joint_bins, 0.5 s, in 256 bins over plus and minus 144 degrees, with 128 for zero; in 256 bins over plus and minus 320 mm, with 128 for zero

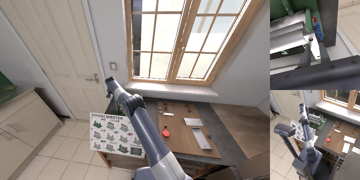R joints -38 70 23 -12 71 -142, 665 414 213, 35 2 -94, -4 100 1, 23. Torso joints 559. Base. Camera 28 164 798, 78 8 -61, 10 -99 0

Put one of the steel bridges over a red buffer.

128 128 129 128 127 128 27 128 128 128 128
